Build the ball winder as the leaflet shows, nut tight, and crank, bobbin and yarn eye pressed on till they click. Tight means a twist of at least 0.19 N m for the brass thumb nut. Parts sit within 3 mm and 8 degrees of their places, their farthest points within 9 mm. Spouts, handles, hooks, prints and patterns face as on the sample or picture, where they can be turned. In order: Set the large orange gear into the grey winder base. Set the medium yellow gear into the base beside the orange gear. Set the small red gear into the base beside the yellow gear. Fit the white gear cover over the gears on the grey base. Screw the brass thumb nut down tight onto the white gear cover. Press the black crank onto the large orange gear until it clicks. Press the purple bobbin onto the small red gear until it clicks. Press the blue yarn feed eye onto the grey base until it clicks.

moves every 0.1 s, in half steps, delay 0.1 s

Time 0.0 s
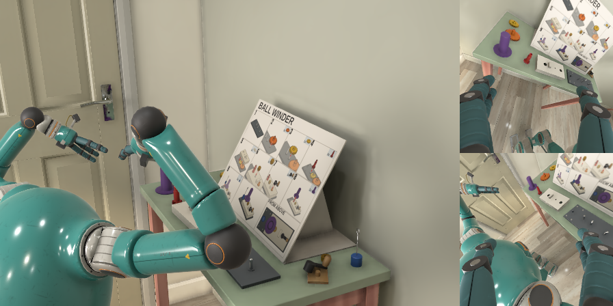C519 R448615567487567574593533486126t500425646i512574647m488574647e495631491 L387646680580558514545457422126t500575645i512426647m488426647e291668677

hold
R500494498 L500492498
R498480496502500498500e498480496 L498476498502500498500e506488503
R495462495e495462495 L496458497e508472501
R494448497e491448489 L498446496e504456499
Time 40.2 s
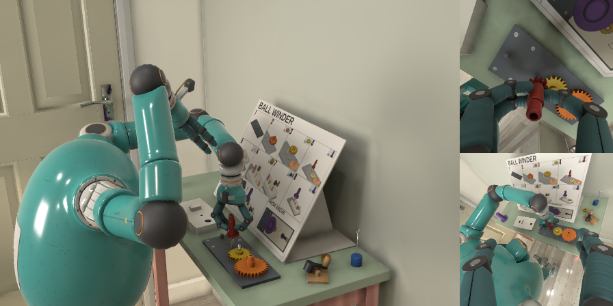C519 R471594565525567570574533442126t500425646i512574647m488574647e466608473 L496684610499600501586501449012t500517629i512488631m488487631e471622680

L500506502503502508500
L500508500503504508500
L500508500
L500510500
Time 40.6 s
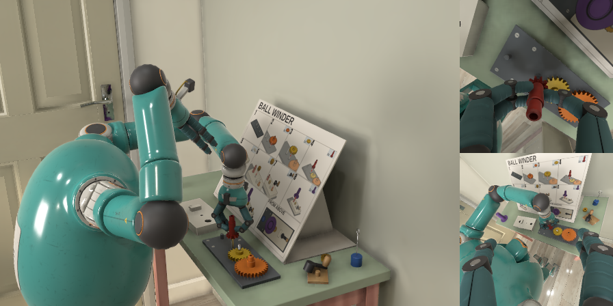C519 R471594565525567570574533442126t500425646i512574647m488574647e466608473 L496686610494600503584507447012t500517629i512488631m488487631e472623678

L500510500
L500512500
L500514502
L500514502
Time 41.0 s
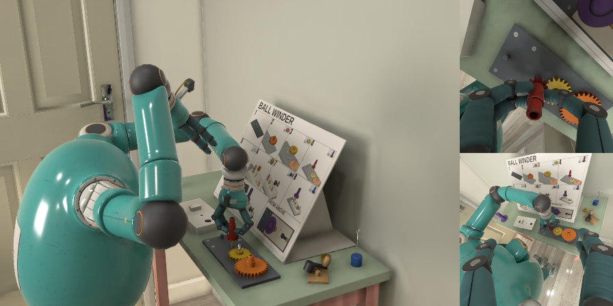C519 R471594565525567570574533442126t500425646i512574647m488574647e466608473 L496687610494600503584507446012t500517629i512488631m488488631e472624678

L500510502
L502512502
L502512502
L502512502
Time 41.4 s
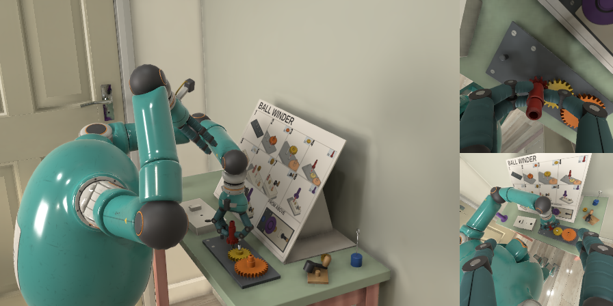C519 R471594565525567570574533442126t500425646i512574647m488574647e466608473 L496690610494600503584507446012t500517629i512488631m488487631e472626678

L502512502
L502512502t500489495i500512492m500512493
L502512502
L502512504
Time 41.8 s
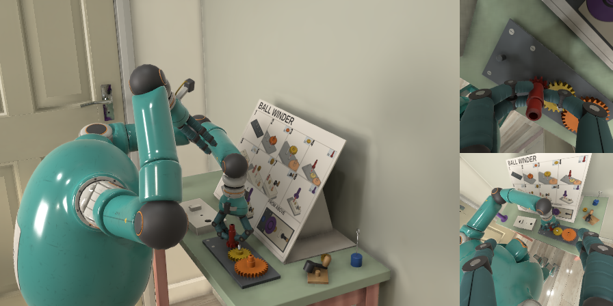C519 R471594565525567570574533442126t500425646i512574647m488574647e466608473 L496693610494600503584507446012t500517629i512488631m488488631e472627678

L502512502
L502512502
L502510502
L502510502
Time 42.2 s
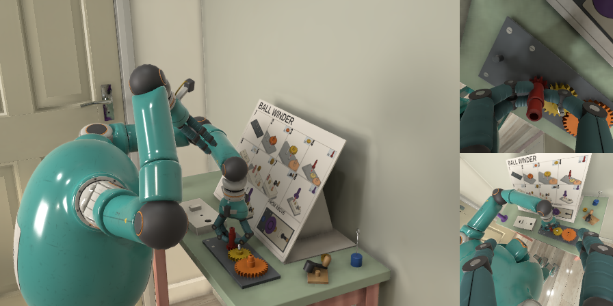C519 R471594565525567570574533442126t500425646i512574647m488574647e466608473 L496695610494600503584507446012t500517629i512488631m488488631e472629677

hold
hold
hold
Lt500494498i500506497m500506497
L502504502t500500501i500501500m500501500
